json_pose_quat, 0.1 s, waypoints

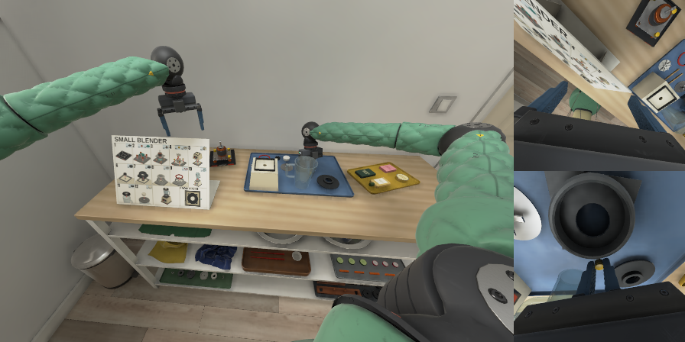R 666 -599 35, -34 6 -94, -19 -98 0, 15. L 799 -57 320, 0 0 -100, 0 -100 0, 110. Base. Camera 143 -43 591, 71 -33 -62, -42 -91 0
{"right": {"position": [0.666, -0.599, 0.035], "rotation": [0.016, -0.980, 0.094, 0.174], "gripper": 0.015}, "left": {"position": [0.799, -0.057, 0.320], "rotation": [0.001, -1.000, 0.000, 0.001], "gripper": 0.110}, "base": [0.000, 0.000, 0.000]}

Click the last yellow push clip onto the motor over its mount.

{"right": {"position": [0.678, -0.585, 0.077], "rotation": [0.024, -0.975, 0.137, 0.173], "gripper": 0.009}, "left": {"position": [0.798, -0.056, 0.321], "rotation": [0.001, -1.000, 0.000, 0.000]}}
